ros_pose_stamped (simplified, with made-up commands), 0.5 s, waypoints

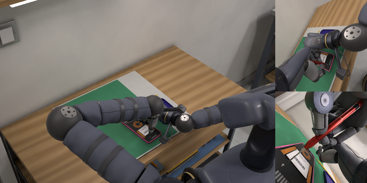R 609 68 836, 73 25 -64, 46 51 73, 0, tips 35 65 102, 21 42 64, 5 40 64, -10 38 59, -22 38 55. L 469 81 859, -9 7 -99, -94 32 11, 0, tips 18 -36 106, 18 -57 108, 6 -45 64, -10 -43 57, -22 -42 52. Base. Camera -283 470 1796, 69 -31 -66, -39 -92 2
right_pose: {position: {x: 0.6087, y: 0.0682, z: 0.8364}, orientation: {x: 0.393, y: 0.815, z: 0.299, w: 0.304}}
right_gripper: {position: 0.0000}
right_thumb: {thumb_x: 0.0348, thumb_y: 0.0652, thumb_z: 0.1019}
right_index: {index_x: 0.0207, index_y: 0.0417, index_z: 0.0640}
right_middle: {middle_x: 0.0054, middle_y: 0.0400, middle_z: 0.0642}
right_ring: {ring_x: -0.0099, ring_y: 0.0380, ring_z: 0.0590}
right_little: {little_x: -0.0221, little_y: 0.0378, little_z: 0.0549}
left_pose: {position: {x: 0.4695, y: 0.0808, z: 0.8587}, orientation: {x: 0.582, y: -0.811, z: -0.055, w: 0.015}}
left_gripper: {position: 0.0000}
left_thumb: {thumb_x: 0.0183, thumb_y: -0.0365, thumb_z: 0.1063}
left_index: {index_x: 0.0185, index_y: -0.0568, index_z: 0.1078}
left_middle: {middle_x: 0.0060, middle_y: -0.0446, middle_z: 0.0638}
left_ring: {ring_x: -0.0097, ring_y: -0.0427, ring_z: 0.0566}
left_little: {little_x: -0.0215, little_y: -0.0416, little_z: 0.0517}
base: {forward: 0.0000, left: 0.0000, turn_left: 0.000}

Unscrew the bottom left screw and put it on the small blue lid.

right_pose: {position: {x: 0.6085, y: 0.0683, z: 0.8359}, orientation: {x: 0.393, y: 0.815, z: 0.298, w: 0.304}}
right_thumb: {thumb_x: 0.0343, thumb_y: 0.0655, thumb_z: 0.1017}
right_index: {index_x: 0.0206, index_y: 0.0417, index_z: 0.0645}
right_middle: {middle_x: 0.0054, middle_y: 0.0397, middle_z: 0.0643}
right_ring: {ring_x: -0.0099, ring_y: 0.0380, ring_z: 0.0589}
right_little: {little_x: -0.0218, little_y: 0.0374, little_z: 0.0550}
left_pose: {position: {x: 0.4720, y: 0.0793, z: 0.8589}, orientation: {x: 0.198, y: -0.979, z: -0.054, w: -0.007}}
left_thumb: {thumb_x: 0.0196, thumb_y: -0.0413, thumb_z: 0.1040}
left_index: {index_x: 0.0190, index_y: -0.0533, index_z: 0.1057}
left_middle: {middle_x: 0.0061, middle_y: -0.0449, middle_z: 0.0643}
left_ring: {ring_x: -0.0097, ring_y: -0.0427, ring_z: 0.0569}
left_little: {little_x: -0.0212, little_y: -0.0417, little_z: 0.0517}
